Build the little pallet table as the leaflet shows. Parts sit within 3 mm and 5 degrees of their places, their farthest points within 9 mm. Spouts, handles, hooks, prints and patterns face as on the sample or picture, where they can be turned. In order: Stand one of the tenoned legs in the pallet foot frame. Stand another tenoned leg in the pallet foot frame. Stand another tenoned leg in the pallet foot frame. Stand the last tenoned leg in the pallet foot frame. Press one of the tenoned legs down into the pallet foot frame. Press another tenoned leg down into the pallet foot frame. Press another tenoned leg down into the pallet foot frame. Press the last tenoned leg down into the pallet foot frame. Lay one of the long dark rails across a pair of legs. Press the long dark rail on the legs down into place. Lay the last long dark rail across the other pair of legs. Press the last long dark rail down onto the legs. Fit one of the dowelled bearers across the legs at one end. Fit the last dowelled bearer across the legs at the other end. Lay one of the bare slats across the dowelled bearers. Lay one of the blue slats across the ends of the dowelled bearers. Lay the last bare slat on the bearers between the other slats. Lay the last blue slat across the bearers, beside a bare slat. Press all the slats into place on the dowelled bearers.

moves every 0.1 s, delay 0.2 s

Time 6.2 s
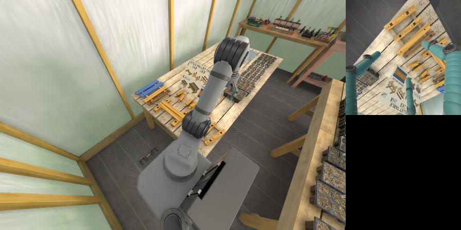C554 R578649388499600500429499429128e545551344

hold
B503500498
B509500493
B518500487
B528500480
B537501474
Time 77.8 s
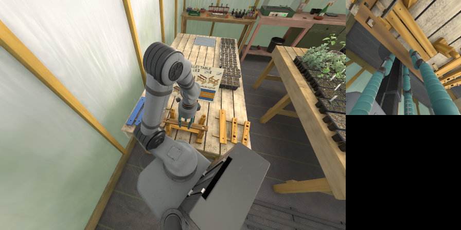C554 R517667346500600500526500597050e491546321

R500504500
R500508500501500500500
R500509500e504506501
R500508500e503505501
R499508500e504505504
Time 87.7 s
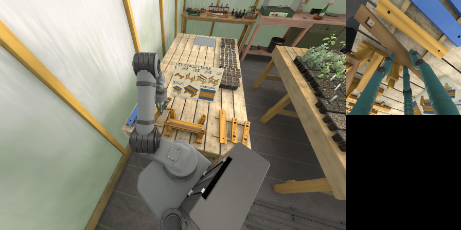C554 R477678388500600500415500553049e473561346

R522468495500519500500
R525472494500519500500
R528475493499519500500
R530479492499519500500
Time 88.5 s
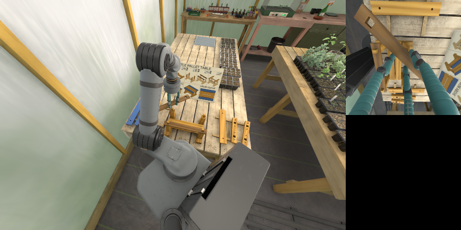C554 R499655382500600500458500591049e483550334

R534498492499519500500
R532502492499519500500
R530507493500518499500
R527512493500518499500
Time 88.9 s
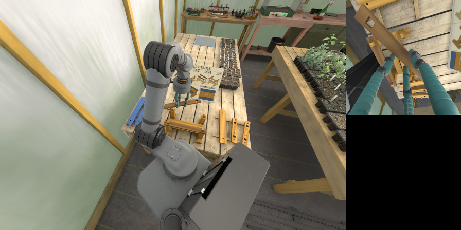C554 R512654379499600500482500598049e488549334

R523516494500519500500
R518520496500518500500
R512522497500516499500
R506518498500512499500
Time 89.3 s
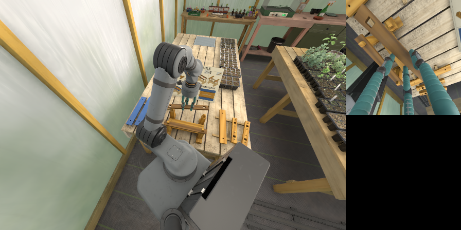C554 R524661376499600499513501599049e497552337

R502511499501508499500
R500505500
R500501500500501500500
R500500500
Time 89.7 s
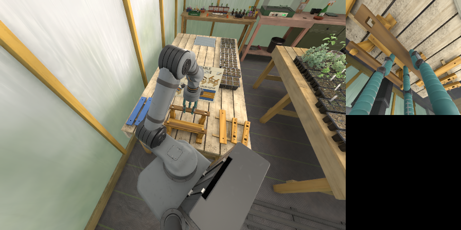C554 R525667375500600500526500597049e499555339

hold
hold
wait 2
R499503502501499500500
R498507503
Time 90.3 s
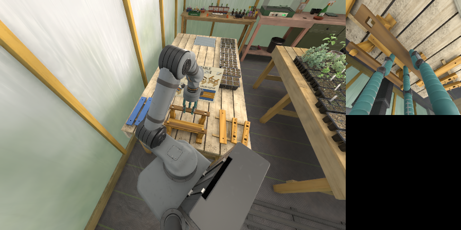C554 R525667375500600500527500596049e499555339

R498509501
R499509501
R500509500
R500509500
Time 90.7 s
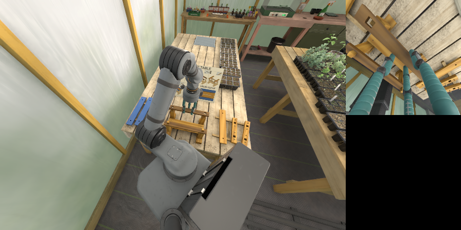C554 R525670376500600500526500597049e499556340

R499509500
R500510500
hold
hold
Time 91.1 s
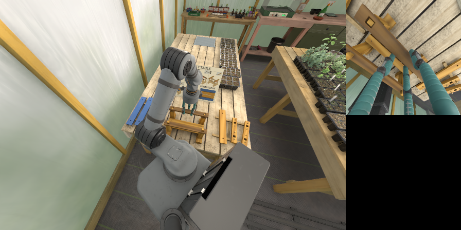C554 R525673376500600501526499597050e500558342

hold
R499505500
R499507500
hold
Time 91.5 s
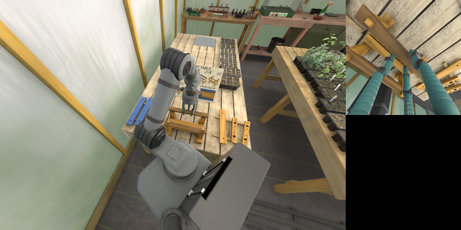C554 R525674376502600501526499597049e500558342

R499504500
hold
hold
R499502500500499503512
R499501500
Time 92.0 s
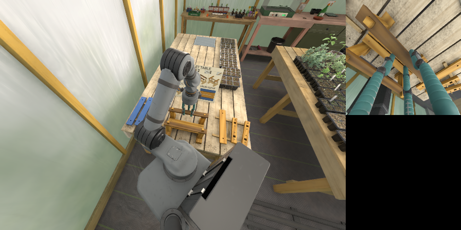C554 R525675376503600500526499597049e500558342

hold
R500499500
hold
hold
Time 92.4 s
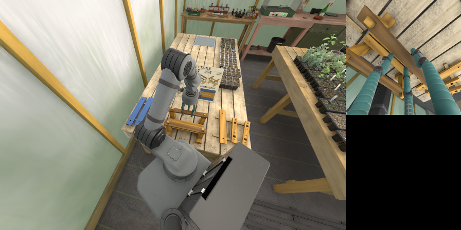C554 R525675376501600500525500597062e500558342

hold
hold
R500494500
R500488500
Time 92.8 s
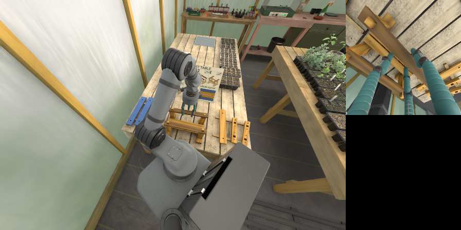C554 R525675376500600500525500597062e501558342

R502483500
R507481498500500500467
R519483496
R531488494
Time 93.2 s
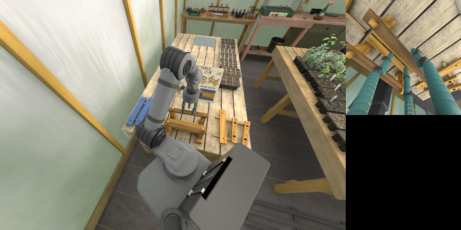C554 R526668376500600501525499597060e499555339

R537493493
R539496492
R540500491
R538504492499501500500
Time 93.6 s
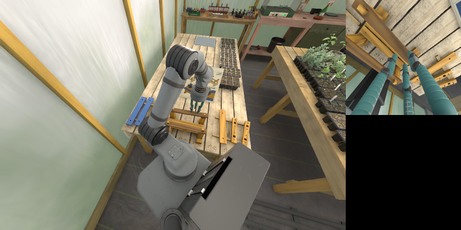C554 R540664373500600501525499597028e507555339

R530510494
R520514496500500500500e515512503
R509513498
R502511499
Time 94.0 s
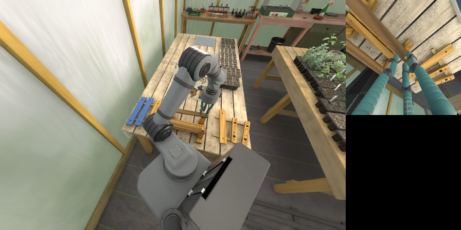C554 R553668370499600500526500597029e517558340

R500511500
R500512500
R499514500
R499516500
